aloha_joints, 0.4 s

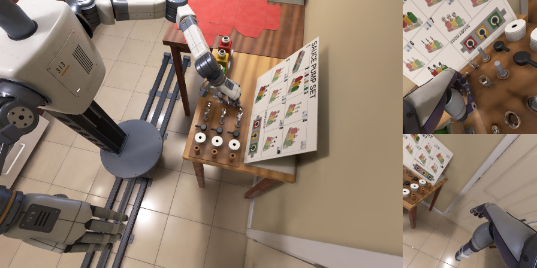R joints 17 112 13 114 106 -74 28, 430 -396 1194, 0 0 -100, 100 0 0, 96, tips 15 -12 123, 21 106 124, 4 106 125, -13 107 122, -28 104 102. L joints 74 36 -85 93 45 -64 60, 640 129 854, 0 0 -100, -100 9 0, 1, tips 18 -34 106, 19 -58 107, 6 -43 70, -10 -40 62, -21 -39 56. Torso joints 654. Base. Camera 656 -356 1626, -12 38 -92, 97 23 -3
[1.292, 0.628, -1.492, 1.619, 0.790, -1.125, 1.048, 0.02, 0.018, -0.034, 0.106, 0.019, -0.058, 0.107, 0.006, -0.043, 0.070, -0.010, -0.040, 0.062, -0.021, -0.039, 0.056, 0.293, 1.950, 0.221, 1.988, 1.844, -1.293, 0.487, 1.00, 0.015, -0.012, 0.123, 0.021, 0.106, 0.124, 0.004, 0.106, 0.125, -0.013, 0.107, 0.122, -0.028, 0.104, 0.102, 0.654, 0.000, 0.000, 0.000]

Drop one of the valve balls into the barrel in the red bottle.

[1.370, 0.658, -1.436, 1.671, 0.880, -1.217, 1.000, 0.00, 0.018, -0.036, 0.106, 0.019, -0.054, 0.106, 0.006, -0.043, 0.066, -0.010, -0.041, 0.058, -0.021, -0.040, 0.053, 0.294, 1.949, 0.221, 1.989, 1.843, -1.293, 0.488, 1.00, 0.015, -0.012, 0.123, 0.021, 0.106, 0.124, 0.004, 0.106, 0.125, -0.013, 0.107, 0.122, -0.028, 0.104, 0.102, 0.654, 0.000, 0.000, 0.000]
